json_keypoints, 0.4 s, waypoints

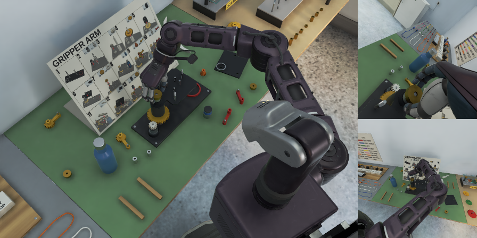R 520 3 173, -1 1 -100, -34 94 1, 37, tips 13 14 104, 20 64 106, 6 65 106, -8 34 56, -18 33 50. Base. Camera -52 250 1022, 46 -26 -85, -50 -87 0
{"arm": {"points": [521.2, 2.3, 293.0, 529.9, -24.1, 172.8, 510.6, 30.0, 173.3], "thumb": [12.6, 14.2, 104.3], "index": [20.3, 64.0, 105.5], "middle": [5.8, 64.6, 105.6], "ring": [-8.1, 33.9, 55.6], "little": [-18.0, 32.6, 50.0]}, "base": [0.0, 0.0, 0.000]}

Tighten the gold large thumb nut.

{"arm": {"points": [521.9, 3.2, 292.8, 529.5, -20.4, 172.7, 512.6, 27.4, 172.9], "thumb": [12.6, 19.2, 104.3], "index": [20.3, 58.0, 105.5], "middle": [4.8, 58.6, 105.7], "ring": [-8.1, 34.0, 55.7], "little": [-18.2, 33.2, 49.4]}, "base": [-0.1, -0.6, 0.000]}
